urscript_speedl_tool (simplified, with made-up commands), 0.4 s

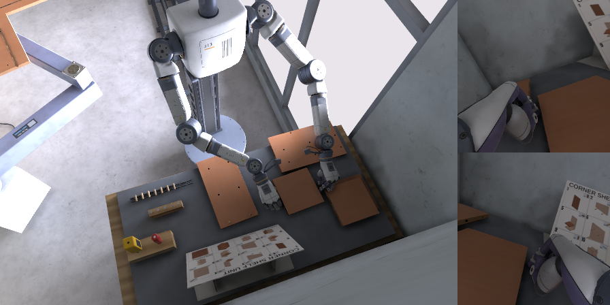R 232 1376 390, 45 85 -29, 20 -41 -89, 0, tips 21 44 80, 17 48 125, 6 44 74, -10 40 66, -22 39 60. L 432 1376 462, -17 85 -50, -41 40 82, 0, tips 21 -44 81, 18 -45 124, 6 -43 74, -10 -40 66, -22 -39 60. Base. Camera 1412, 0 90 43, 100 0 0

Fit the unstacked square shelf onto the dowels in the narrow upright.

right: speedl(in_tool([0.036, -0.006, 0.016, 0.01, 0.01, -0.01]), a=5)
right: rq_move(255)
right: set_thumb([0.000, 0.000, 0.000])
right: set_index([0.000, 0.000, 0.000])
right: set_middle([0.000, 0.000, 0.000])
right: set_ring([0.000, 0.000, 0.000])
right: set_little([0.000, 0.000, 0.000])
left: speedl(in_tool([0.034, 0.008, 0.013, 0.01, -0.01, -0.02]), a=5)
left: rq_move(255)
left: set_thumb([0.000, 0.000, 0.000])
left: set_index([-0.002, -0.002, 0.002])
left: set_middle([0.000, 0.000, 0.000])
left: set_ring([0.000, 0.000, 0.000])
left: set_little([0.000, 0.000, 0.000])
set_base([0.000, 0.000, 0.000])
